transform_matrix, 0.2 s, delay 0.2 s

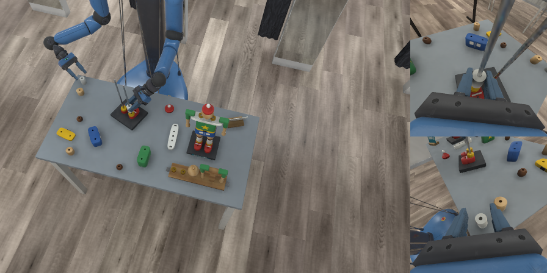R 393 -264 78, 35 75 -56, 91 -42 0, 51. L 544 94 120, 58 -59 -56, -71 -70 0, 29. Base. Camera 1364 632 1637, -44 -6 -89, -24 97 5
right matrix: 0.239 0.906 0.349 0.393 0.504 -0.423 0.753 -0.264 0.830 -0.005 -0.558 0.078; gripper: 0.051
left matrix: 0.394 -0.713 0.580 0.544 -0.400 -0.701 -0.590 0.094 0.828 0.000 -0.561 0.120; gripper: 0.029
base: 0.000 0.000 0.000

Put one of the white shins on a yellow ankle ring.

left matrix: 0.395 -0.712 0.581 0.544 -0.401 -0.702 -0.588 0.095 0.827 -0.001 -0.562 0.094; gripper: 0.000
